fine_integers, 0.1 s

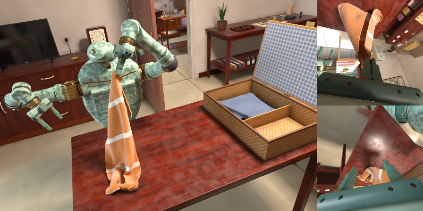R 374 -348 1001, 18 42 -89, -70 69 19, 70. L 534 -2 1244, 42 -53 -74, 91 25 33, 4. Base. Camera 1452 -129 1596, -82 26 -51, 36 93 -10
37434,-34805,100131,-10116,25802,4826,7031,53355,-191,124449,15666,18266,-1821,359,0,0,0

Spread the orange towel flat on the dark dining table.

37424,-34819,100110,-10118,25806,4827,7031,53284,524,126365,15340,18089,-1918,143,-2,-15,-1
